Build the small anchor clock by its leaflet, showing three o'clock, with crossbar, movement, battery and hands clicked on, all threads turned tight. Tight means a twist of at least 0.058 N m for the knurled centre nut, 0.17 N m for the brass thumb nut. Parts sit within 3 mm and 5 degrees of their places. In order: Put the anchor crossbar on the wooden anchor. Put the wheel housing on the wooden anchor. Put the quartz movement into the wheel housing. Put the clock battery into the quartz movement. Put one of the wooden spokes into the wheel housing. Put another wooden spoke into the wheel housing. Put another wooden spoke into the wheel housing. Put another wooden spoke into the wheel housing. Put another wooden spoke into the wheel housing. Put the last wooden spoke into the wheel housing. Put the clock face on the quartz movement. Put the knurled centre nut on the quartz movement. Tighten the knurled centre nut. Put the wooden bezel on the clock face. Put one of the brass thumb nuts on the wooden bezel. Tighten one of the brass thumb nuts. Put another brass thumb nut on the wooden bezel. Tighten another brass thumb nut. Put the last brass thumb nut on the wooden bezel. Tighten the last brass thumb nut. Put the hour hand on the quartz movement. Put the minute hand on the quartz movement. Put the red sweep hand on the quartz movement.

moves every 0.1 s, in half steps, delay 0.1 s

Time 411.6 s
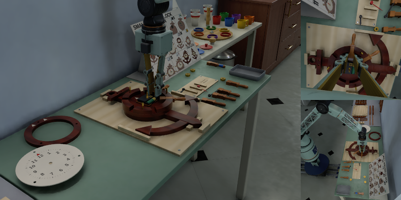C528 R504647552500600500580500440023e573490490

R500502500
hold
hold
R500500500500500500510
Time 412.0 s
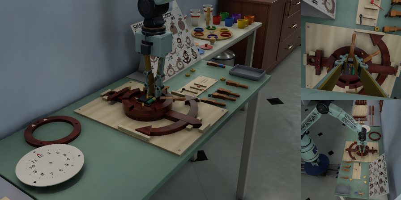C528 R504648552500600500580500440023e573491490

R500500500500500500506
hold
hold
hold
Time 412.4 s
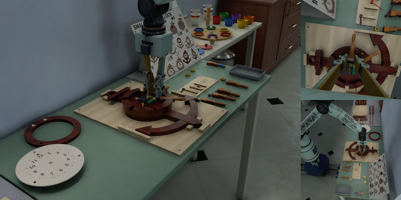C528 R504648552500600500580500440029e573491490

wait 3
R500488500
R500472500
R502448501
R510438502500502500505
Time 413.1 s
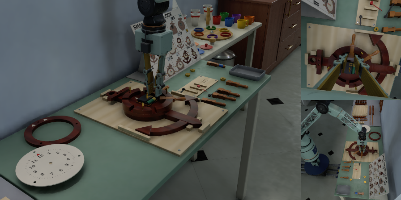C528 R504645552500600500580500440029e574489489

R537444505500510500500
R565464509500522500500
R594488516498546499500
R616504520498566499500
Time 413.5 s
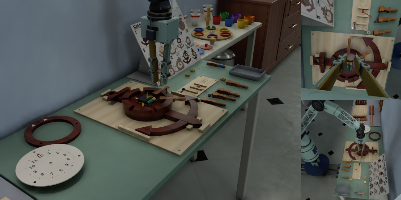C528 R512634553499600501575501433034e581481486

R624516523498576499500
R625520521499580497500
R625524521499578497500
R625524519499578497500
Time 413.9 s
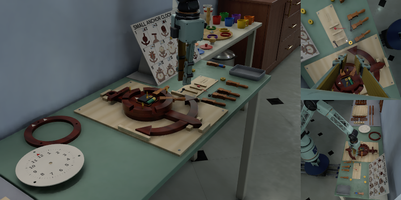C528 R538637558498600500529501404034e595474489

R625520519500580496500
R621522520500576496500
R613526519500562496500
R597526515500546496500
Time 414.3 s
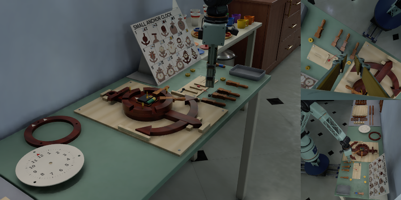C528 R565642562498600501470500405034e609470494

R570530512500526496500
R548532509500510496500
R522528504
R506522500
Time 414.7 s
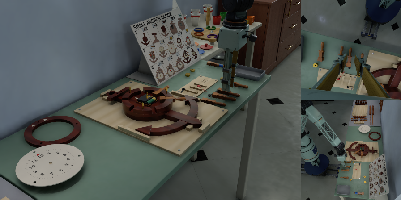C528 R581648565499600500448499414034e616471500

R498512499
hold
hold
R500500500
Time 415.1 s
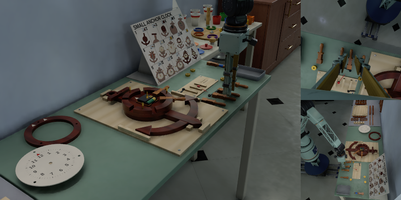C528 R582651565500600500449500414034e615473501

R500504500
R500514500
R500526500
R500530500
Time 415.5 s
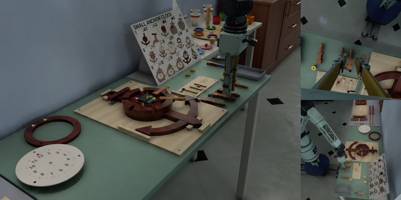C528 R582653565500600500449500414034e615474502

R500528500
R500524500
R500520500
R500510500
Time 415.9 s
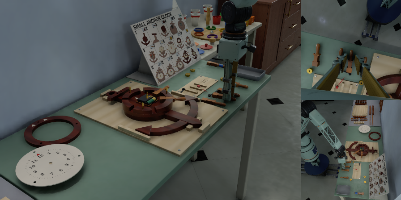C528 R582659565500600500449500414034e613477505

hold
hold
R500500500502500501466
hold
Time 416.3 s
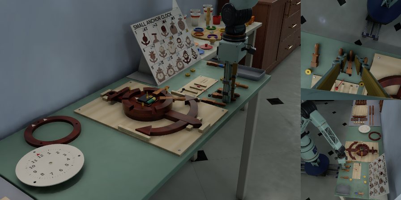C528 R582660565500600500449500414034e613478506

hold
hold
hold
hold
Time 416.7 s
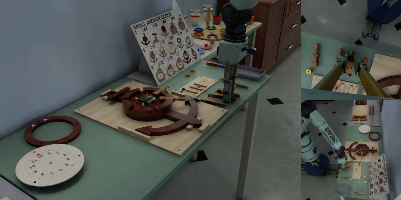C528 R582660565500600501449501414023e613478506

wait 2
R500486500
R498468499
R488442491498504499500
R471428481498508499500
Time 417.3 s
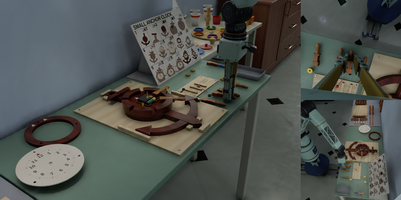C528 R582657565500600501449501414022e614476504

R440430460498516499500
R412446443498524499500
R393470432498530499500
R389486426497534501500
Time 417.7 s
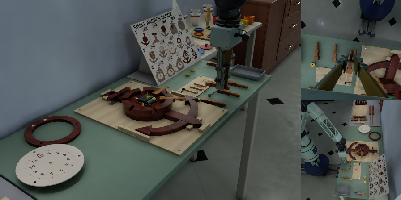C528 R570643557500600501439501421022e611468492

R387494425499536504500
R386492423499536504500
R386492423497536503500
R387494425497536503500
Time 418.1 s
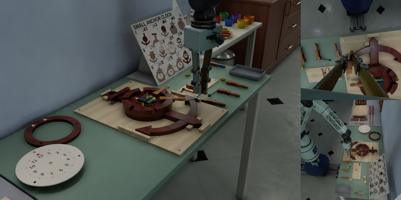C528 R546640541501600502420502440022e597467481

R387496425496536505500
R389496426498534506500
R398500432499528504500
R409504440499520504500
